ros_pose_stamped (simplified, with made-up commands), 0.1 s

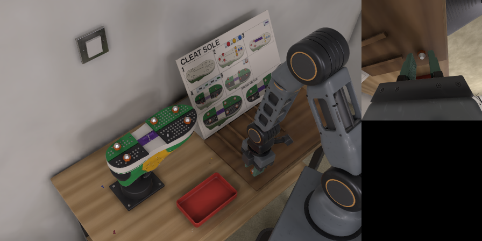R 319 -88 39, 0 0 -100, -89 46 0, 30. Camera 141 633 1118, 34 -54 -77, -85 -52 -1
pose: {position: {x: 0.3191, y: -0.0882, z: 0.0392}, orientation: {x: -0.519, y: 0.855, z: 0.001, w: 0.001}}
gripper: {position: 0.0297}

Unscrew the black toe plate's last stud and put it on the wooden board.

pose: {position: {x: 0.3304, y: -0.0842, z: 0.0784}, orientation: {x: -0.352, y: 0.936, z: 0.000, w: 0.001}}
